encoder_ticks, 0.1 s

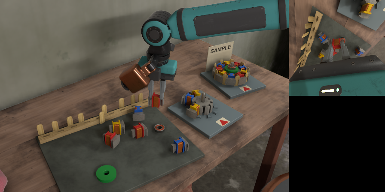R joints 34 5 101 0 73 -94, 593 -360 132, 1 0 -100, -86 51 -1, 24. Camera 855 439 710, -22 -79 -57, -96 27 0
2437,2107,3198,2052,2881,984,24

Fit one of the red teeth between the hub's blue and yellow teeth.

2495,2061,3249,2050,2882,815,0
